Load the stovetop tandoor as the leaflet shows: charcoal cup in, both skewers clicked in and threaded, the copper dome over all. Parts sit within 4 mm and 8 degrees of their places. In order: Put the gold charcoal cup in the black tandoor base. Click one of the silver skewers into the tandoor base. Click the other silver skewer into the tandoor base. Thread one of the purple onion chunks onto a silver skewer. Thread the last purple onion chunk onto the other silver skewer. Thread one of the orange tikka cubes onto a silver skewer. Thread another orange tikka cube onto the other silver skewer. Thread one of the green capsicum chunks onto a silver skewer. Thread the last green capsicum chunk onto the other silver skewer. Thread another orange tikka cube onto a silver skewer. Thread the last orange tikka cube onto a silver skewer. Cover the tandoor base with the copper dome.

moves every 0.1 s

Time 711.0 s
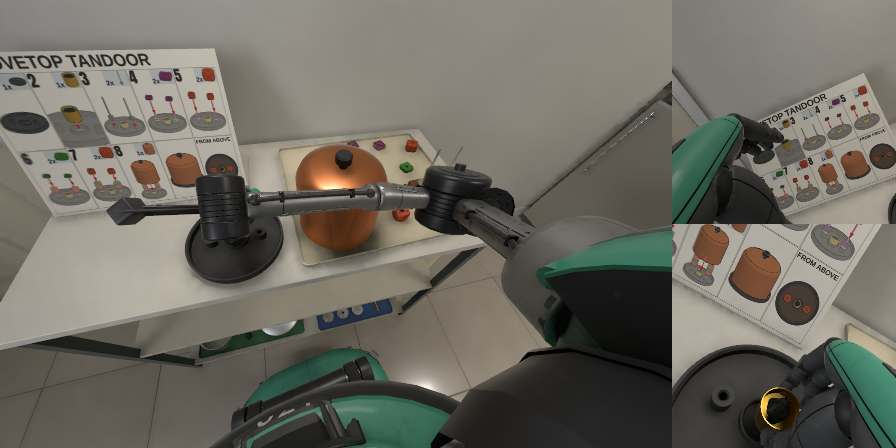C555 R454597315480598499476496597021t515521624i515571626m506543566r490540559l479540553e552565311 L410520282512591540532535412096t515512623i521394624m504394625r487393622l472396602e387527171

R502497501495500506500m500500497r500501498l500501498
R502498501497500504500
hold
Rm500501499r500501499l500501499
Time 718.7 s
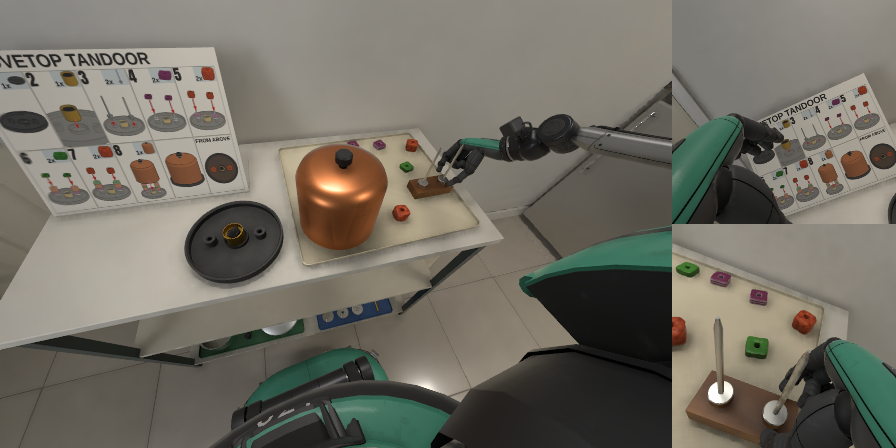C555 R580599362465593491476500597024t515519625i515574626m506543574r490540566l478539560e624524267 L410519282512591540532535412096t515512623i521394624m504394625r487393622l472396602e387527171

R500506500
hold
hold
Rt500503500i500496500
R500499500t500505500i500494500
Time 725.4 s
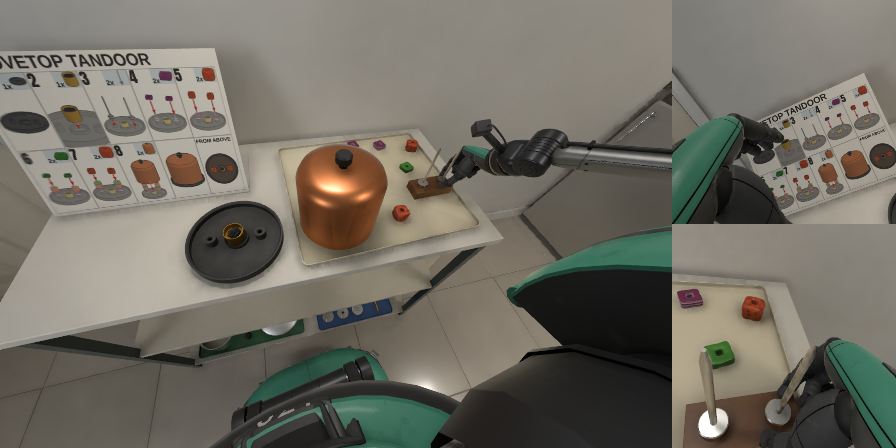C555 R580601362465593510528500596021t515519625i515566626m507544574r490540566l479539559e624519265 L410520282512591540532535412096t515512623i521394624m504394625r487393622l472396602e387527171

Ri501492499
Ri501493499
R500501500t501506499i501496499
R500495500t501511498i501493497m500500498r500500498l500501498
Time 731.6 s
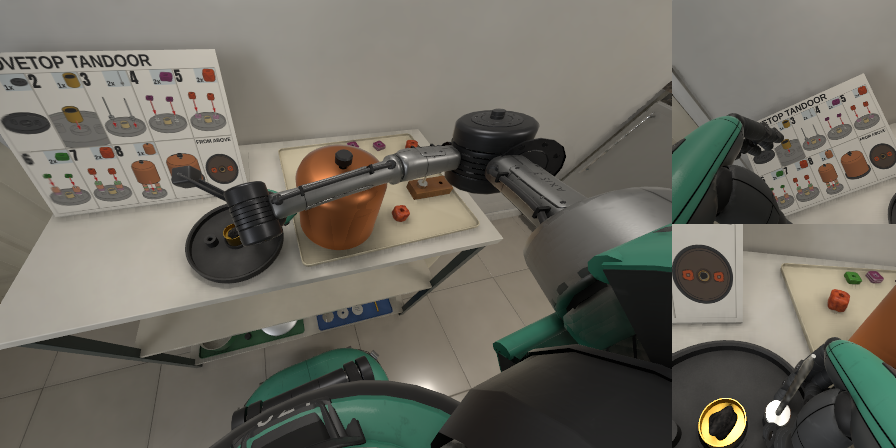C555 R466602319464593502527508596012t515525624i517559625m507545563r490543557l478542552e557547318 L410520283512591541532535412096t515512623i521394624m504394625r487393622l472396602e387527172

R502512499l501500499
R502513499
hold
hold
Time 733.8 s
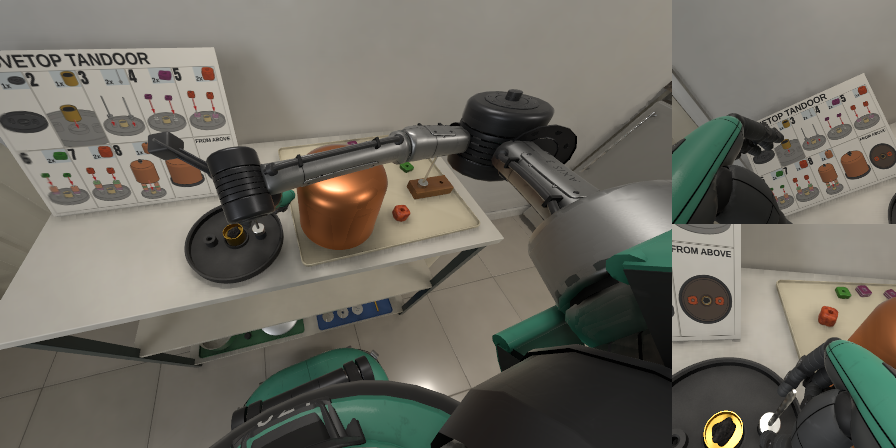C555 R466588318465594502528509596025t514518624i515571626m507544566r490542559l478541553e557541318 L410519282512591540532535412096t515512623i521394624m504394625r487393622l472396602e387527171

R500448499t500501500i499505500m499499507l500498504e497477502
R501445499t500502500m499500506r499501503l500500503e497474502
R503446500m500500502r500500502l500500502e500465501
R511449503m500500502r500500502e511458498
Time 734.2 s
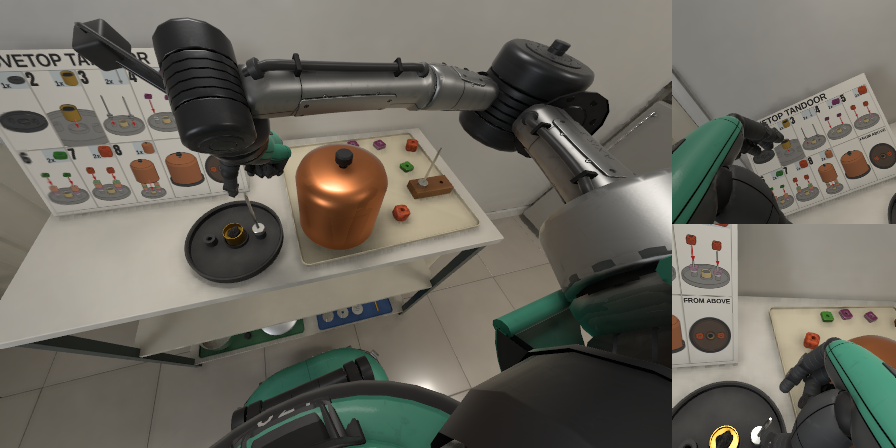C555 R467565318465594502528509596025t515519624i515574626m506543572r490541564l478540558e557529319 L410519282512591540532535412096t515512623i521394624m504394625r487393622l472396602e387527171

R521454507m500500502e524462495
R535467511501500500500l500500501e537477492
R546482514r500499501
R551492516501500499500
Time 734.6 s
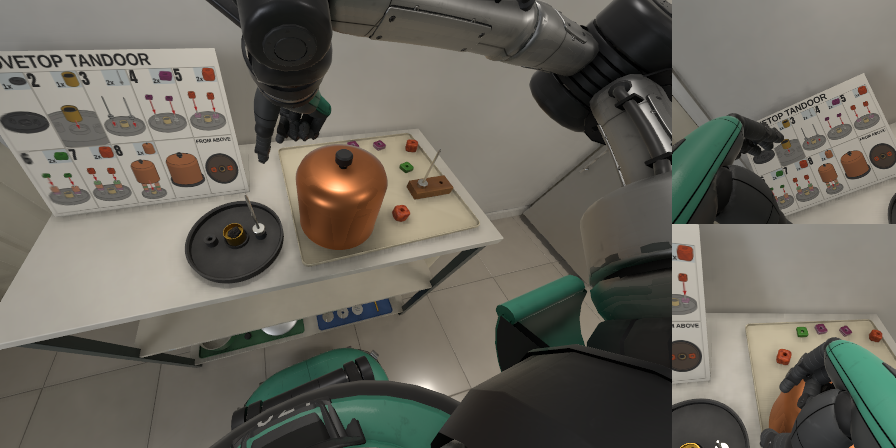C555 R483553324464593503528508596024t515519624i515574626m506543574r490540566l478540559e572519316 L410520282512591540532535412096t515512623i521394624m504394625r487393622l472396602e387527171

R552496517501500499500
R552498517501500499500l501499501
R552498516501500499500
R552498516501500500500
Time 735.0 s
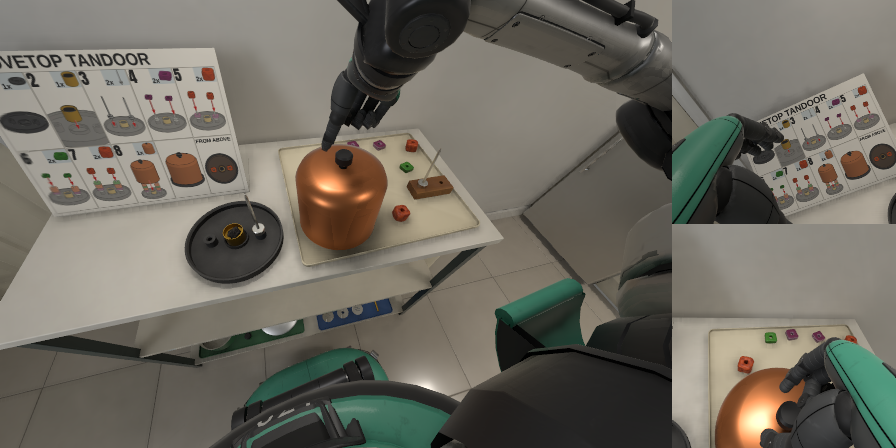C555 R505551331465594504528506596024t515519624i515574626m506543574r490540566l479539560e596523306 L410519282512591540532535412096t515512623i521394624m504394625r487393622l472396602e387527171

R552498516501500500500
R552498516502500500500
R551497517
R551497516501500499500
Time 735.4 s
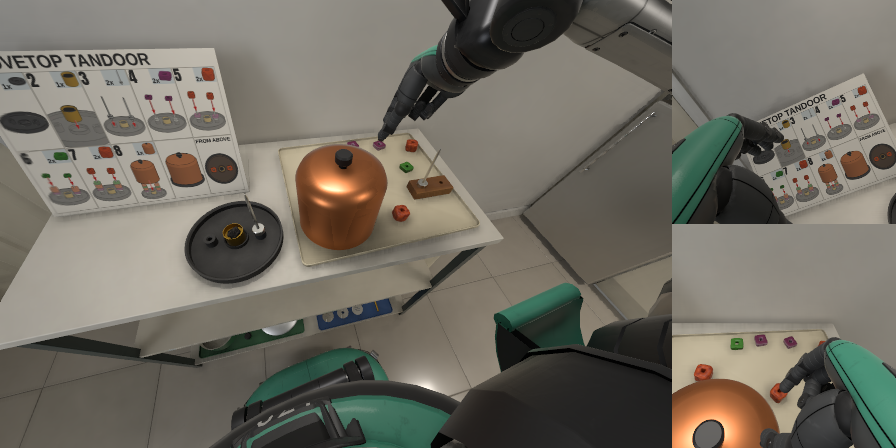C555 R528551339465593506528504596024t515519624i515574626m506543574r490540566l479539560e615527287 L410519282512591540532535412096t515512623i521394624m504394625r487393622l472396602e387527171

R552497516
R552497517501500500500
R552498517502501500500
R552499517e512505464
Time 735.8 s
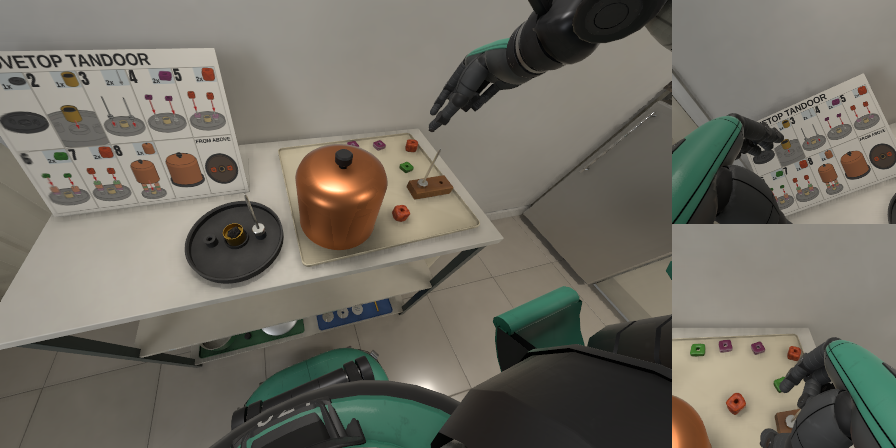C555 R550550346466594508528502596024t515519624i515574626m506543574r490540566l479539560e624528268 L410519282512591540532535412096t515512623i521394624m504394625r487393622l472396602e387527171

R551502516501500500500e508507469
R547512515501500500500
R540525514
R527535509501500500500
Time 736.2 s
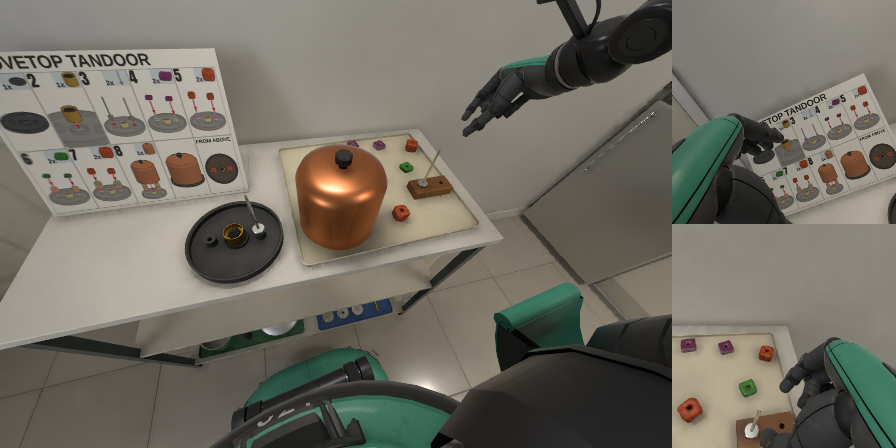C555 R569557353465593509528501596024t515520624i515574626m506543574r490540566l479539560e627530256 L410520282512591540532535412096t515512623i521394624m504394625r487393622l472396602e387527171

R514538505
R505530502
R501519500
R500509499
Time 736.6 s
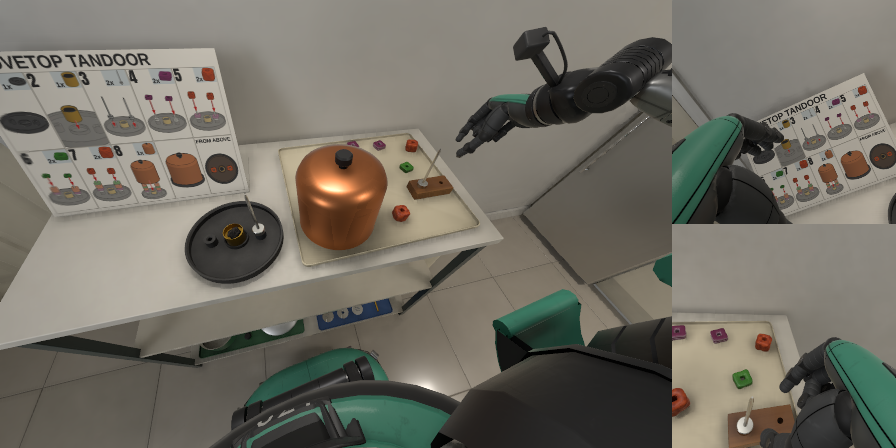C555 R572569353465593509527500596024t515520624i515574626m506543574r490540566l479539560e627529252 L410520282512591540532535412096t515512623i521394624m504394625r487393622l472396602e387527171

hold
hold
hold
R496503502
R493507505
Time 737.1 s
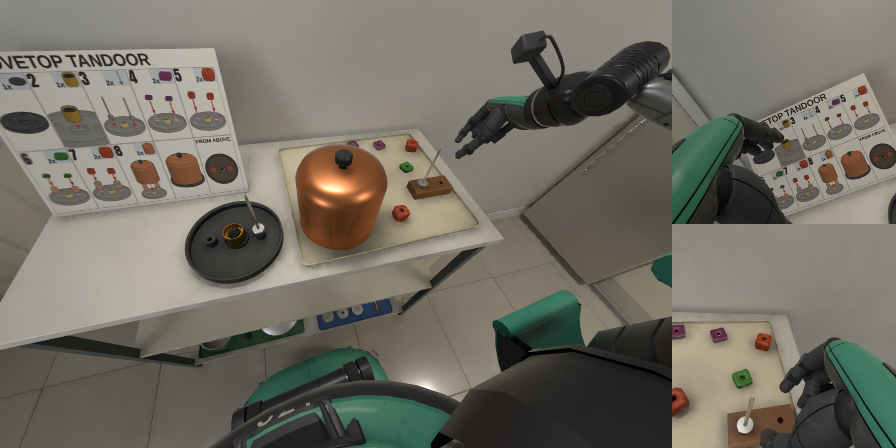C555 R571569353465593510528500596024t515520624i515574626m506543574r490540566l479539560e627529252 L410520282512591540532535412096t515512623i521394624m504394625r487393622l472396602e387527171

R488515509
R485522511
R487531509
R492538506501501500500
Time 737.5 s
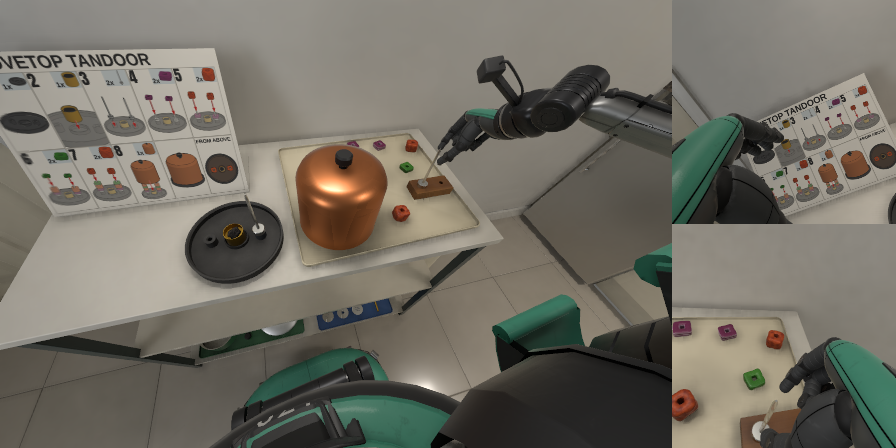C555 R566579357466593509527501596024t515520624i515574626m506543574r490540566l479539560e626529259 L410520282512591540532535412096t515512623i521394624m504394625r487393622l472396602e387527171

R497540502
R500538500
R500531500
R500524500
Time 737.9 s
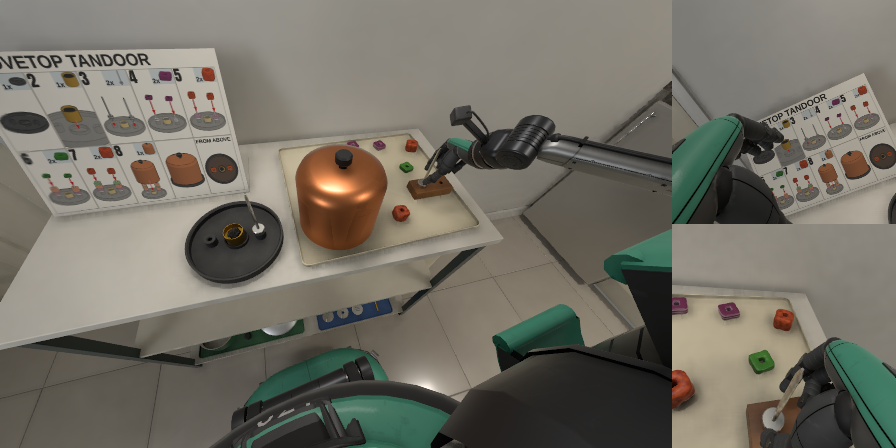C555 R565595358466593510528500596024t515520624i515574626m506543574r490540566l479539560e626529263 L410520282512591540532535412096t515512623i521394624m504394625r487393622l472396602e387527171

R500518500
R500513500
R500506500
hold
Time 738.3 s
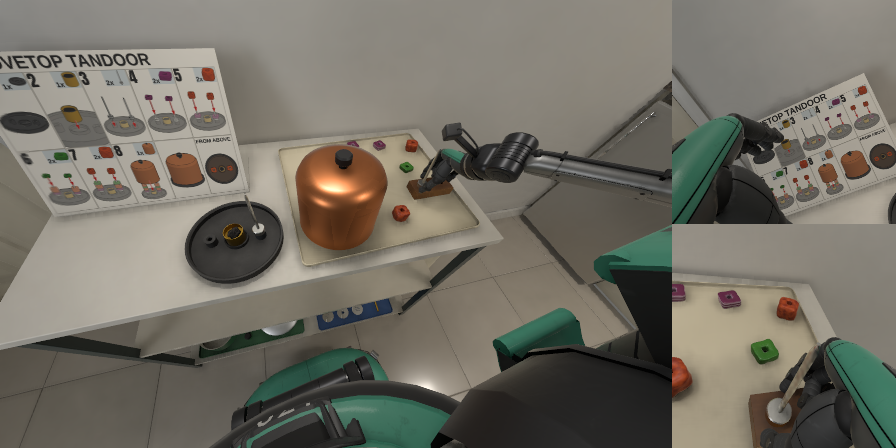C555 R565601358466593510528500596024t515520624i515574626m506543574r490540566l479539560e625530265 L410520282512591540532535412096t515512623i521394624m504394625r487393622l472396602e387527171

hold
R500500500t500505500i500494500
R500501500
Rt500505500i500493500
Rt500505500i500493500
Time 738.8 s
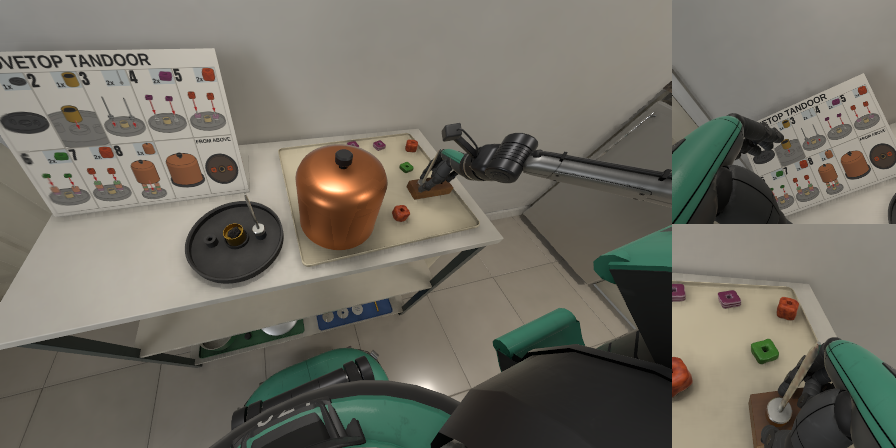C555 R565601358466593510528500596018t515523625i515569626m506543574r490540566l479539560e625530265 L410520282512591540532535412096t515512623i521394624m504394625r487393622l472396602e387527171

Rt500505500i500493500
Rt500505500i501493500
Rt500505500i501492500
Rt500504499i501494498
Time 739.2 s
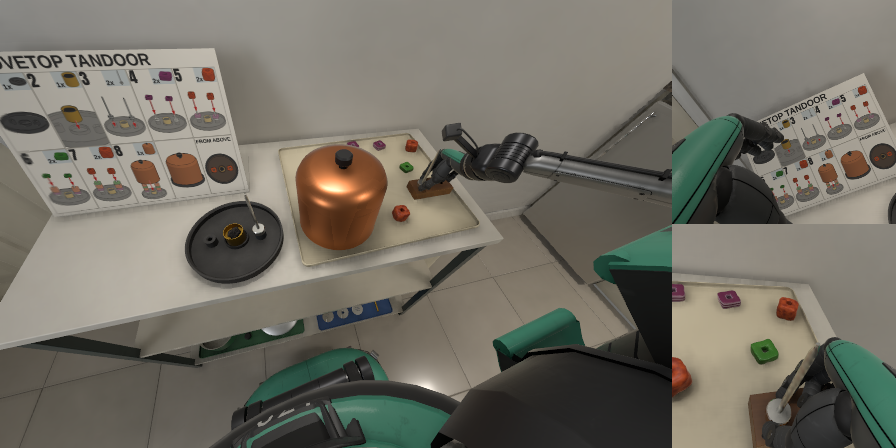C555 R565601358466593510528500596012t515526625i515564627m506543574r490540566l479539560e625530265 L410520282512591540532535412096t515512623i521394624m504394625r487393622l472396602e387527171

Rt500508498i501491497m500500498r500501498l500501498
R500500500t500510497i501490496m500500497r500500497l501500497
R500494500
R500485500t500508498i501492498m500500497r500500497l501500497e501503496
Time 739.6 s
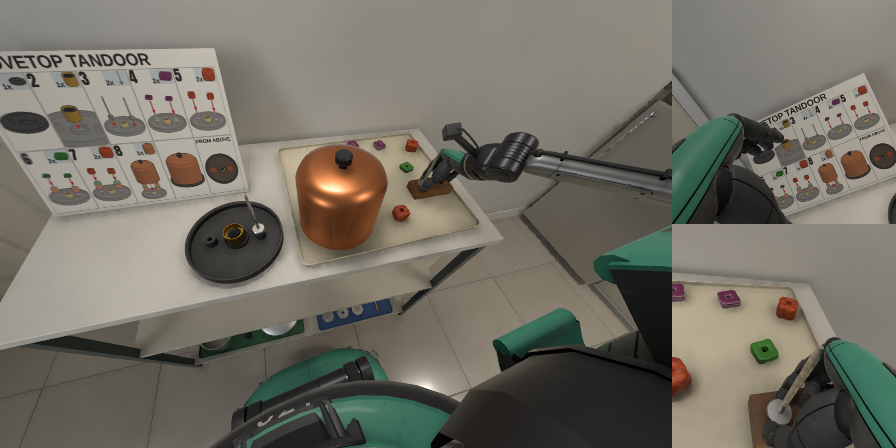C555 R565600358466593510528500596011t515526624i515562626m506544571r490540564l479539557e625530264 L410520282512591540532535412096t515512623i521394624m504394625r487393622l472396602e387527171

R500472499t501505499i501495499m500500497r500500497
R500460499i501496499m500500497l500500498
R500451499t501506499i501495499m500500497r500501498l500501499
R500446500i501494498
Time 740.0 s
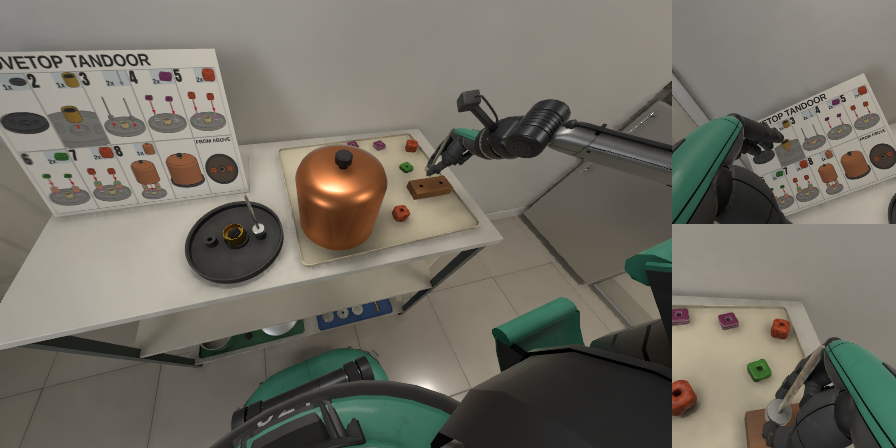C555 R565584358466593511528499596012t515526624i516563626m506544568r491540561l479539555e626530261 L410520283512591540532535412096t515512623i521394624m504394625r487393622l472396602e387527171

R497444499t501507499i501493498l500501499
R492445498t501508498i501492497m500501498r499501498l500501498
R481449498t501509498i501491498
R470455497t501510498m500501498r499501498l500501498
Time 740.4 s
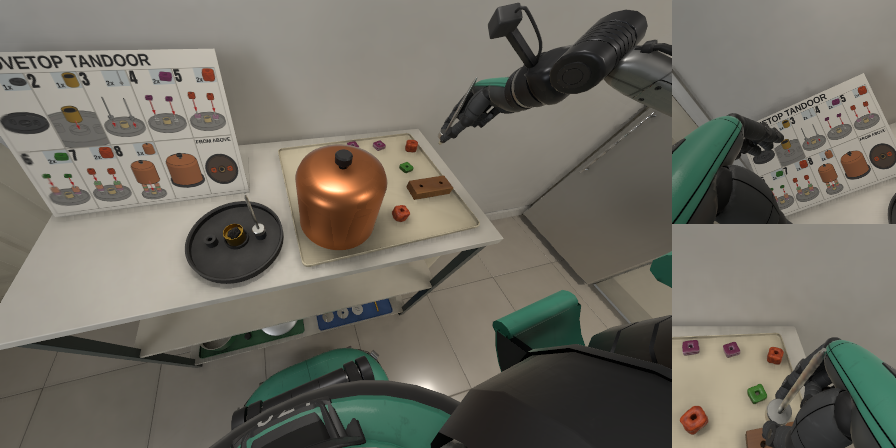C555 R561561357466593511528499596012t515527624i516562626m506545566r490541559l479541553e625529263 L410520283512591540532535412096t515512623i521394624m504394625r487393622l472396602e387527171

R458468495i501491498m500500498r500501498
R450481494i501491497m500500498l500501498
R445492494
R444498494
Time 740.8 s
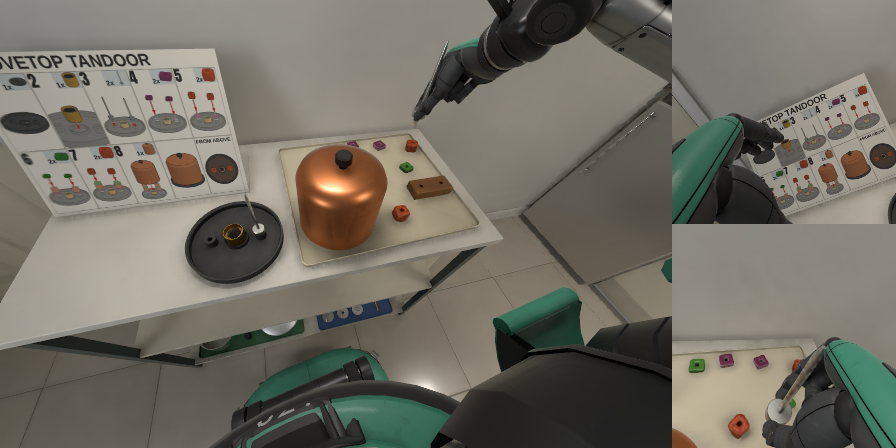C555 R541552355466593510528500596012t516527625i515563626m506545563r490542557l478542551e620528279 L410520282512591540532535412096t515512623i521394624m504394625r487393622l472396602e387527171

R444501493r500501499e472496545
R444501491e469493542
R445500489
R446501486
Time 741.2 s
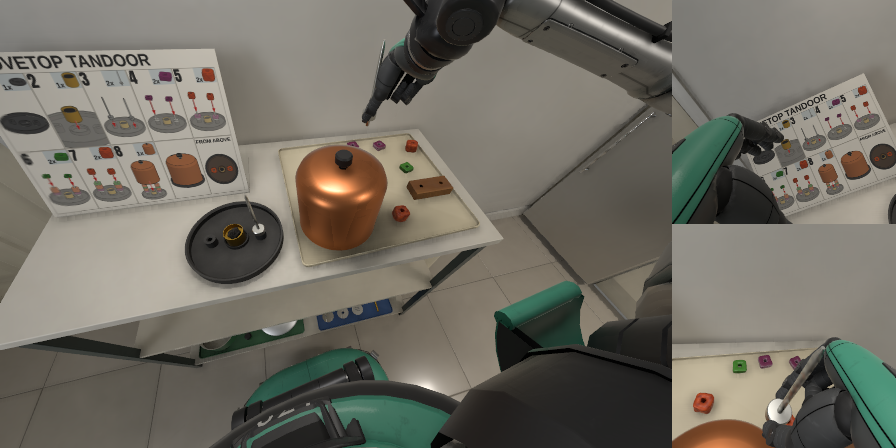C555 R517552351466593510528500596012t516527625i515563626m506545563r490543556l478542551e607526297 L410520283512591540532535412096t515512623i521394624m504394625r487393622l472396602e387527171

R447502483
R448501481
R448501478e453493528
R449501475e451491524
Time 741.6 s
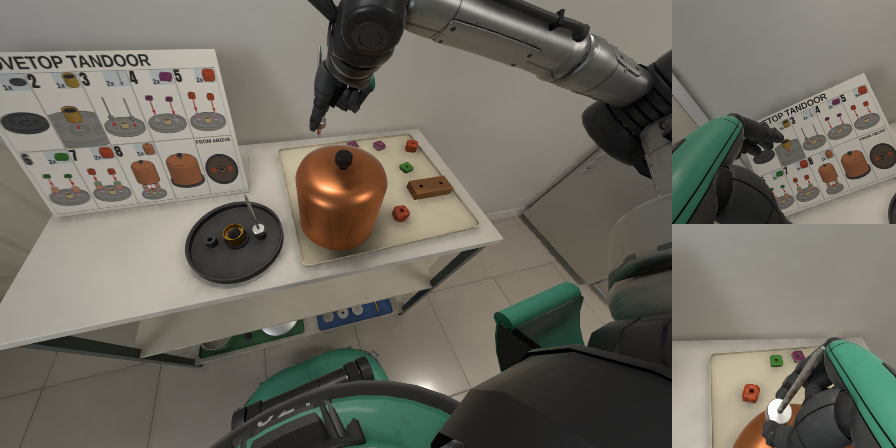C555 R494553343465593510528500596012t516527625i515563626m506545563r490543556l478542551e588524311 L410520282512591540532535412096t515512623i521394624m504394625r487393622l472396602e387527171

R451500472e450493520
R453500471e448493515
R454501468e447494511
R455502467500499500500e447486505
